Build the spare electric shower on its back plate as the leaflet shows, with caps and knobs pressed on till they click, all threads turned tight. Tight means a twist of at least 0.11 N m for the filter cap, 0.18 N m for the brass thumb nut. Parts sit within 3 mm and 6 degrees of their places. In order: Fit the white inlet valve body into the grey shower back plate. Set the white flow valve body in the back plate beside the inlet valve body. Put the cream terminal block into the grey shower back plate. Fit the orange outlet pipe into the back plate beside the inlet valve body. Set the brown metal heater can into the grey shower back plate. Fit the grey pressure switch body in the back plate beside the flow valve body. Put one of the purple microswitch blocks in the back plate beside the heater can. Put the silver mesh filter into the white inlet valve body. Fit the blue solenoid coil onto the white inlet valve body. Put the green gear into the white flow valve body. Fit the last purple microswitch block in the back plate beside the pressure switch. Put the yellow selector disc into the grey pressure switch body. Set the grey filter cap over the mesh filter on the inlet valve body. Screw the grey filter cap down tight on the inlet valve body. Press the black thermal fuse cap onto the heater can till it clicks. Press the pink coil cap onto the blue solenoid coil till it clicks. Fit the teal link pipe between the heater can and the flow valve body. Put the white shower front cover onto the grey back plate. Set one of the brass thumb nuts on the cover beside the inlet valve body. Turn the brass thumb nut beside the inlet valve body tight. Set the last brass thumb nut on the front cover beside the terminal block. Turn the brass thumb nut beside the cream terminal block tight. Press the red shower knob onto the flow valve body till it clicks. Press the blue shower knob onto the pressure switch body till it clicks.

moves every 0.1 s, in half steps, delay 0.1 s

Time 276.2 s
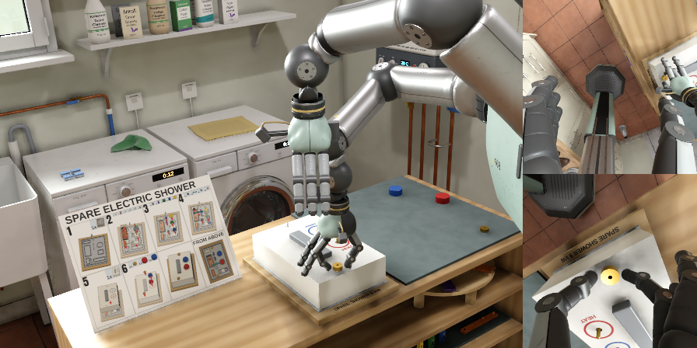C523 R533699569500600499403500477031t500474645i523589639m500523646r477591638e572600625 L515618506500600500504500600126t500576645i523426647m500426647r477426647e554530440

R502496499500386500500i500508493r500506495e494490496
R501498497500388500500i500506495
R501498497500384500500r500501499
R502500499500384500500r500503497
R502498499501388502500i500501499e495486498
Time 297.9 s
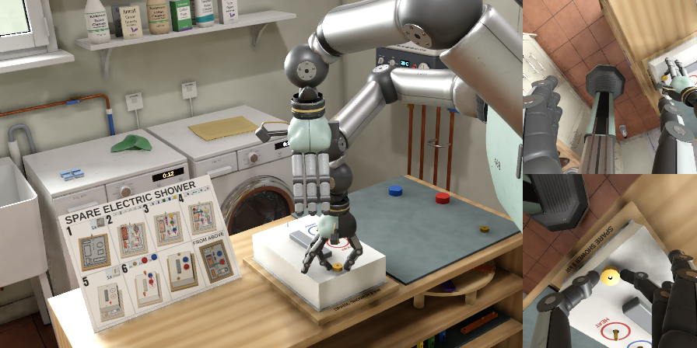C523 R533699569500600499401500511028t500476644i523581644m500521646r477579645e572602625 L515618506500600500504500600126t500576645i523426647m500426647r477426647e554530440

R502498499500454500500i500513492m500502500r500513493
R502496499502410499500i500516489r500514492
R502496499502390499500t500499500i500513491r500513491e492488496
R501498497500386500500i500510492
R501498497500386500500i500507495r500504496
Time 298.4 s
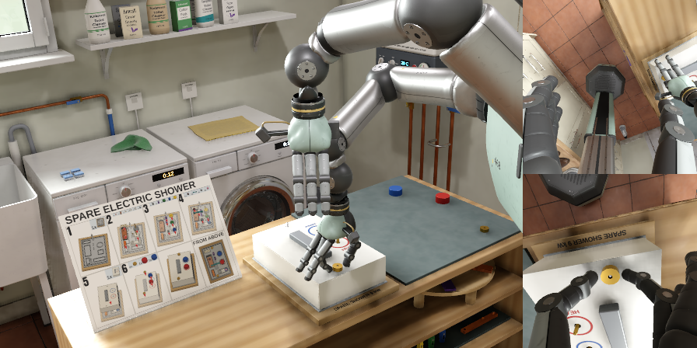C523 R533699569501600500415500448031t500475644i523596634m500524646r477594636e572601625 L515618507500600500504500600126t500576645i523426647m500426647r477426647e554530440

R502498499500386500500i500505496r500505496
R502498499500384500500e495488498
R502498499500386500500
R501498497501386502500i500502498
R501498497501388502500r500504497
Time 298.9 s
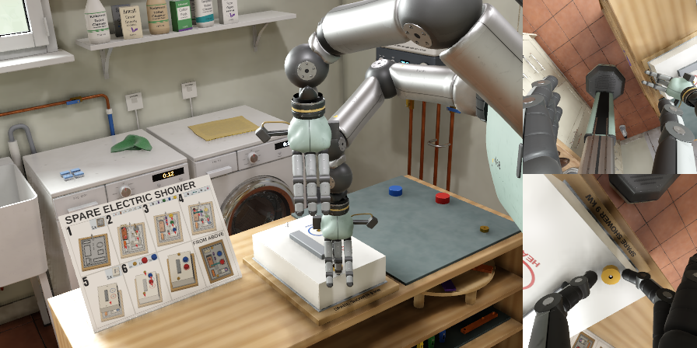C523 R533699570500600499506499400032t500474644i523600632m500524646r477596635e571598625 L515618507500600500504500600126t500576645i523426647m500426647r477426647e554530440

R504498499500388500500e494490496
R504498499500384500500r500504497
R501498497500388500500r500504496
R501498497500386500500
R501498497500386500500r500503497e492488495
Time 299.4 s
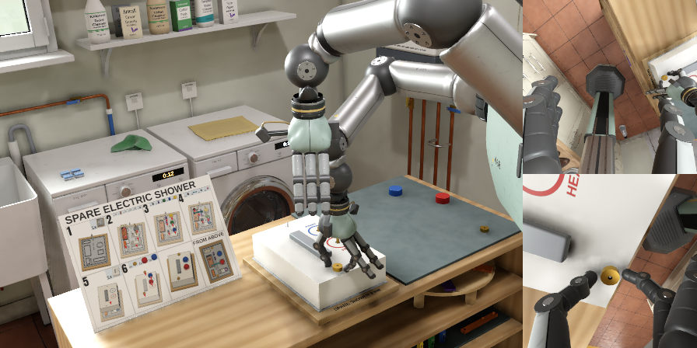C523 R533699570500600499590499456032t500474644i523601631m500524646r477600632e571597625 L515618507500600500504500600126t500576645i523426647m500426647r477426647e554530440

R502498499501386502500r500503498
R502496499501386502500
R503498497500386500500r500504496
R503498497500386500500r500502498e489488493
R501498497501396502500t500501500i500502498m500499500
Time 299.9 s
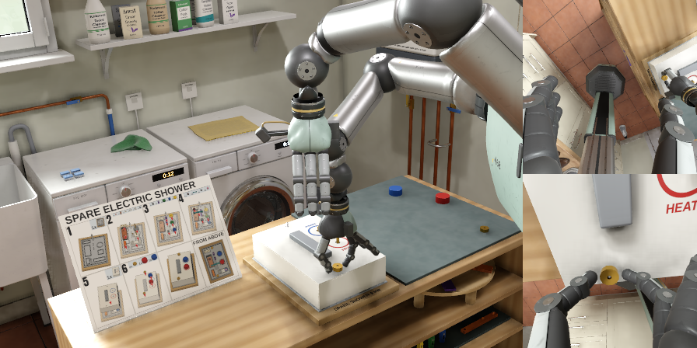C523 R533699570501600499582500558032t500474644i523601631m500524646r477602630e570594624 L515618507500600500504500600126t500576645i523426647m500426647r477426647e554530440

R501498497501434502500t500504500m500496500
R504498499500478500500
Rt500504500m500496500
R502498499500500500500t500504500m500496500
R501498497t500501500m500499500
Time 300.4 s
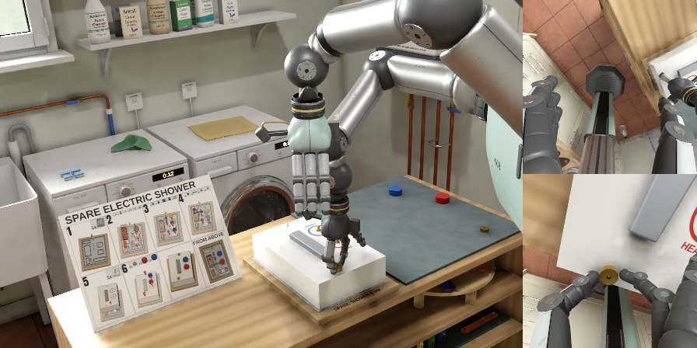C523 R533699570500600499552501585025t500477644i523600631m500520646r477603629e570593624 L515618506500600500504500600126t500576645i523426647m500426647r477426647e554530440

Rt500504499i500501499m500494498r500498502
Rt500508497i500498502m500487495r500494505
Rt500511496i500495504m500483493
R501498497500506500500t500511496i500493505r500494505
R501498497500518500500t500512496i500493505m500483494r500494505
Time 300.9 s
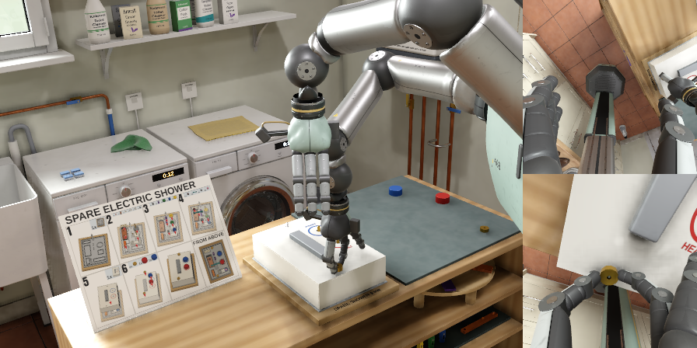C523 R533699570501600499553501585019t500480644i523597634m500517645r477598633e570593624 L515618507500600500504500600126t500576645i523426647m500426647r477426647e554530440

R501498497500554500500i500493505r500494505
R501498497500592500500i500493504r500493505
R504498499500608500500i500493504e499508498
R502498499500610500500
R501500497500614500500i500494503m500483493r500497502
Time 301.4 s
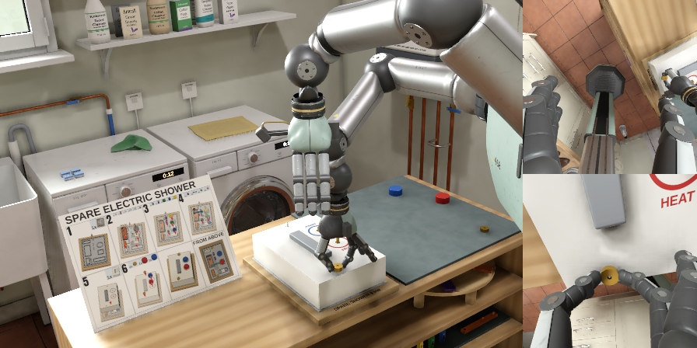C523 R533699570500600499595500531019t500480644i523586641m500517646r477589640e570594624 L515618507500600500504500600126t500576645i523426647m500426647r477426647e554530440

R501498497502612499500i500494503r500496502
R502498499500612500500e500506500
R502500499500614500500i500496502
R502498499500612500500i500497501r500497502
R502498499500614500500r500496502e499508498
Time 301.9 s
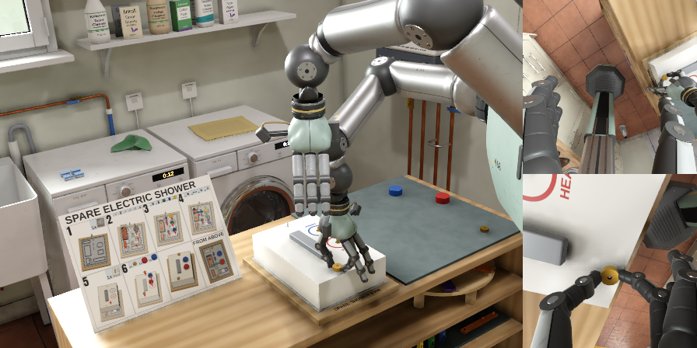C523 R533699569500600499574499433019t500481644i523579645m500517646r477585642e571597625 L515618506500600500504500600126t500576645i523426647m500426647r477426647e555531440

R502498499500614500500
R501498497500614500500t500510497r500499500
R502500499502612499500r500499500e497506499
R502498499500612500500r500498501
R502498499500612500500
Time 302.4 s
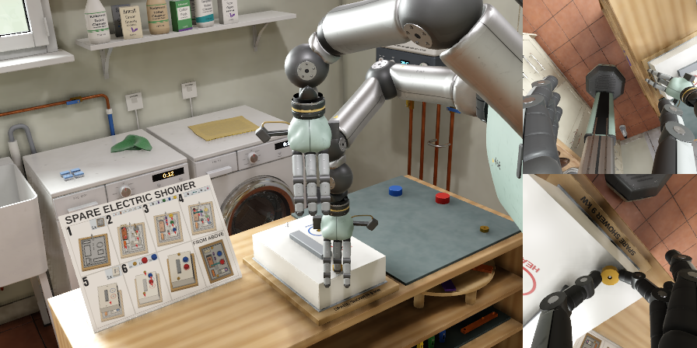C523 R533699569500600499477499403019t500481644i523577645m500517646r477581644e571599625 L515618506500600500504500600126t500576645i523426647m500426647r477426647e554530440

R502500499500614500500t500510496r500497501
R502500499500614500500e497504497
R502498499500612500500t500508497m500487495r500499500
R501498497500610500500t500502500m500495499r500501500
R503500497500604500500t500499500m500501500r500502500
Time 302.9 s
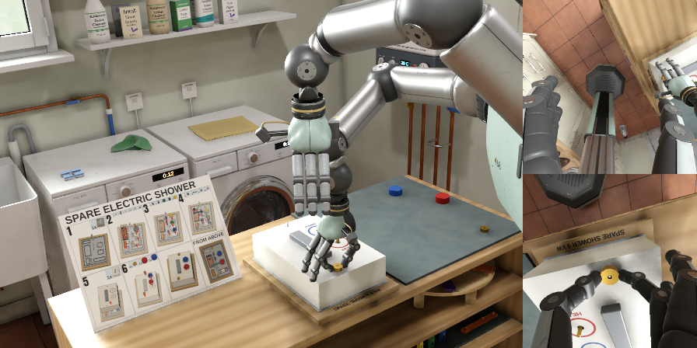C523 R533699569500600499404500471019t500481644i523577645m500517646r477578645e572601625 L515618506500600500504500600126t500576645i523426647m500426647r477426647e554530440

R504498499500568500500
Rt500499500m500501500
R503498497500504500500
Rt500497500m500502500
Rt500496500m500503500
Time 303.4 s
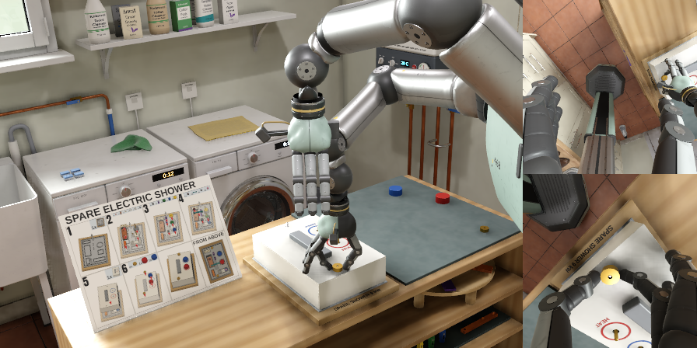C523 R533700569500600499401500512023t500479645i523577645m500520646r477580645e573602625 L515618507500600500504500600126t500576645i523426647m500426647r477426647e554530440

Rt500497500
R501498497500492500500i500506497m500502500r500505497
R501498497502454499500t500499500i500513493m500502500r500514491e492494496
R501496497502416499500t500499500i500514492r500516490
R501496497500398500500i500514492r500516489
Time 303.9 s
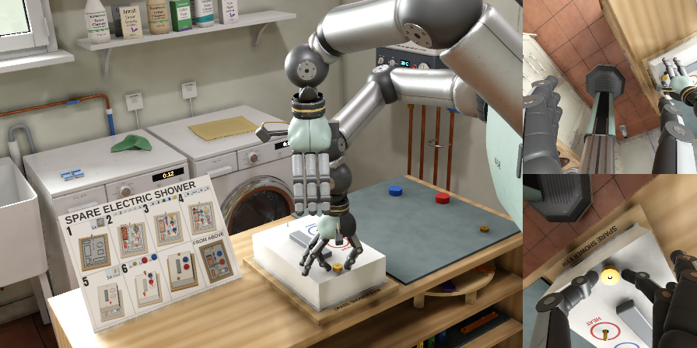C523 R533700569501600500401501489030t500475645i523585641m500523646r477587641e572602625 L515618507500600500504500600126t500576645i523426647m500426647r477426647e554530440

R501496497500392500500t500499500i500511492r500511492e498492501
R502498499500394500500i500510493r500507494
R504498499500392500500i500507494e495488498
R504498499501394502500
R501498497501394502500r500503497
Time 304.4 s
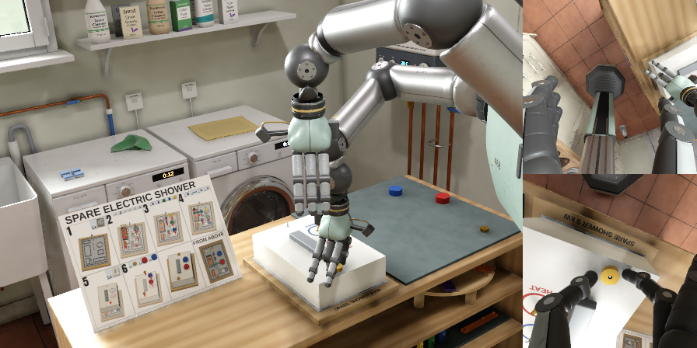C523 R533699569501600500448500415031t500475645i523601631m500524646r477600631e571600625 L515618507500600500504500600126t500576645i523426647m500426647r477426647e554530440

R502498499500394500500i500503497
R502498499500392500500e494490496
R502498499500394500500
R501498497500400500500t500501500i500503497m500499500r500503498
R501498497500436500500t500505500m500495500
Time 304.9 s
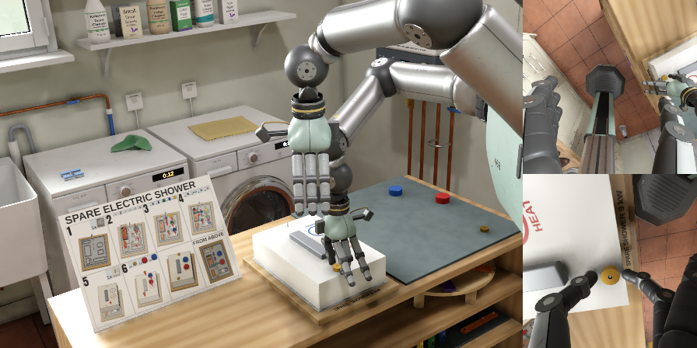C523 R533699569500600499543499410032t500475645i523600631m500524646r477600632e571598625 L515618507500600500504500600126t500576645i523426647m500426647r477426647e554530440

hold
Rm500495500
R503498497501500502500t500504500i500503497m500495500
Rt500504500m500499500
R502498499t500514495i500502498m500479491r500498502
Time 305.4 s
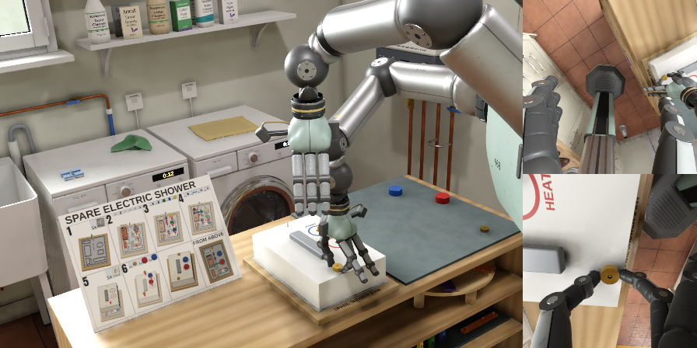C523 R533699569500600499567500426022t500479645i523599632m500519647r477602629e571597625 L515618506500600500504500600126t500576645i523426647m500426647r477426647e554530440

Rt500528486i500499501m500459475r500494505
Rt500537476i500496503m500448458
R501498497502506499500i500494504m500449459r500494505
R501498497500518500500t500537477i500494504m500448459r500494505
R503498497500550500500t500536478i500493504r500493505
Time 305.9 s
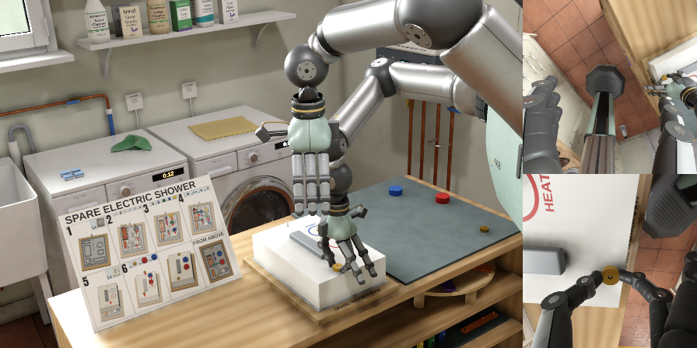C523 R533700569500600499564500423017t500483643i523593636m500517646r477596634e571597625 L515618507500600500504500600126t500576645i523426647m500426647r477426647e554530440

R503498497500582500500i500493504r500493505e497504497
R503498497500596500500i500493504r500494504
R503498497500598500500i500493504r500494504
R503498497500590500500i500493504
R503498497502582499500i500493504e494504496
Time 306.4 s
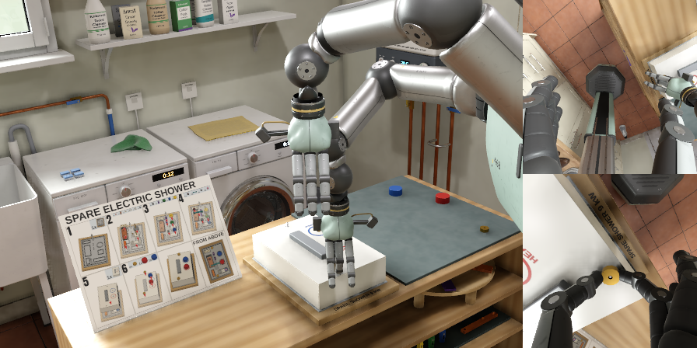C523 R533700569500600499492499400017t500483644i523584642m500517646r477587641e572599625 L515618507500600500504500600126t500576645i523426647m500426647r477426647e554530440

R503498497502564499500
R500498496501548502500
R501498497501528502500
hold
hold
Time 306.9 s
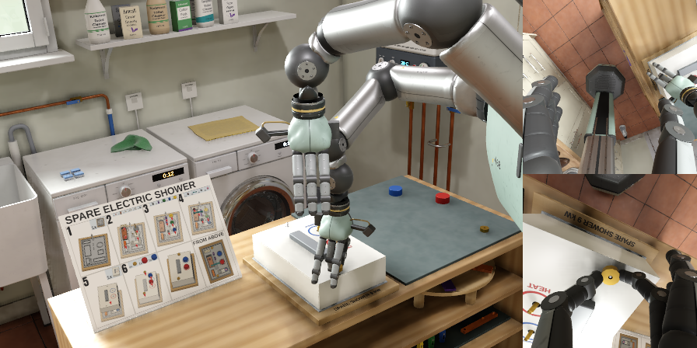C523 R533700569500600500451500413017t500483644i523578645m500517646r477585642e572600625 L515618507500600500504500600126t500576645i523426647m500426647r477426647e554530440

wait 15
Rt500520491m500468484
Rt500500501m500499500
Rt500499500m500500501
Rm500501500
Rt500500499
